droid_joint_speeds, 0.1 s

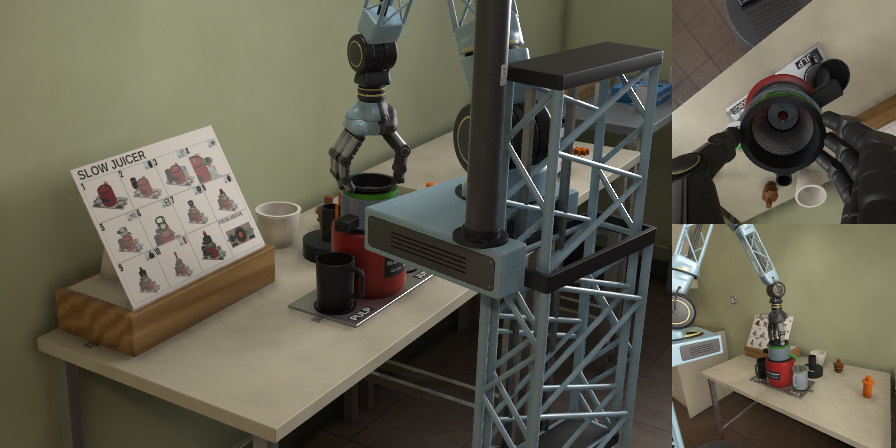R joints 15 18 1 134 0 28 -80, 497 -111 267, 0 0 -100, 42 91 0, 109, tips 0 -68 176, 30 56 178, 0 63 178, -30 57 178. Torso joints 571. Base. Camera -1005 1423 957, 68 -65 -35, -69 -73 0

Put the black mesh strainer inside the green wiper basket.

[0.00, -0.01, 0.00, 0.00, 0.00, 0.02, 0.00, 0.31, 0.000, -0.160, -0.004, 0.000, 0.070, 0.001, 0.000, 0.114, 0.003, 0.000, 0.090, 0.001, 0.000, 0.000, 0.000, 0.00]
